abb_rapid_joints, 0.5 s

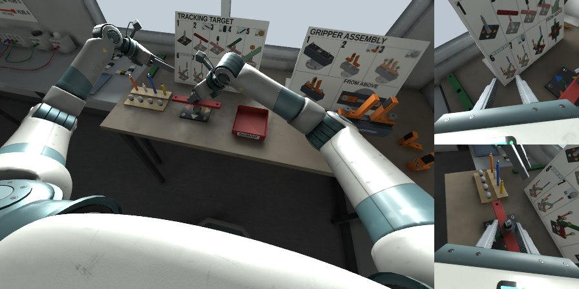R joints 65 3 -69 90 -128 68 16, 637 237 83, 30 59 -75, 89 -45 0, 49. L joints 48 50 -29 82 -104 68 -23, 778 414 106, 58 -40 -71, -57 -82 0, 52. Torso joints 649. Base. Camera 124 19 561, 53 12 -84, 23 -97 0
T_ROB_R: MoveAbsJ [64.6,2.7,-69.0,90.4,-127.9,68.0,15.8], vmax, fine, tool0;
T_ROB_R: g_MoveTo 49.3;
T_ROB_L: MoveAbsJ [48.1,49.8,-28.6,82.0,-104.2,68.3,-22.7], vmax, fine, tool0;
T_ROB_L: g_MoveTo 51.7;
Set_torso [649.4];
Set_base [0.0,0.0,0.0];

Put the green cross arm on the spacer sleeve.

T_ROB_R: MoveAbsJ [65.9,5.2,-67.7,95.5,-126.4,71.1,18.0], vmax, fine, tool0;
T_ROB_R: g_MoveTo 54.2;
T_ROB_L: MoveAbsJ [48.9,49.5,-28.6,79.6,-108.0,66.3,-18.6], vmax, fine, tool0;
